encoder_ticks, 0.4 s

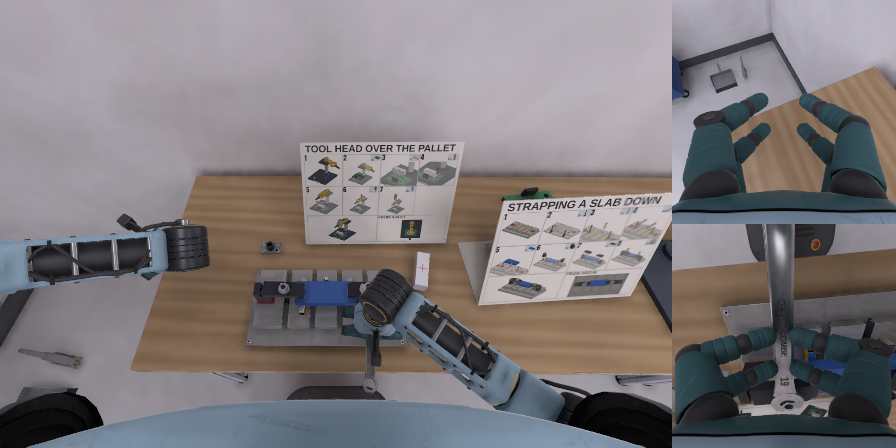R joints -1 21 -48 110 15 -92 -34, 284 -75 896, 0 3 -100, 8 100 3, 9, tips 19 -14 107, 19 12 108, -19 13 108, -19 -14 107. L joints 68 62 -109 118 24 -98 -133, 414 389 1030, 32 69 -65, 91 -42 0, 30, tips 18 23 131, 19 -23 131, -19 -23 131, -19 23 131. Torso joints 901. Base. Head 0 57. Camera 121 0 1588, 54 0 -84, 0 -100 0
2042,2289,1499,3300,2214,1000,1659,9,19,-14,107,19,12,108,-19,13,108,-19,-14,107,2827,2752,805,3388,2325,932,533,30,18,23,131,19,-23,131,-19,-23,131,-19,23,131,901,0,0,2048,2048,2699

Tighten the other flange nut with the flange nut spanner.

2028,2196,1521,3257,2147,983,1830,0,19,-5,100,18,-2,95,-20,-2,96,-20,2,94,2827,2751,805,3386,2325,934,533,30,18,23,131,19,-23,131,-19,-23,131,-19,23,131,901,0,0,2048,2047,2699
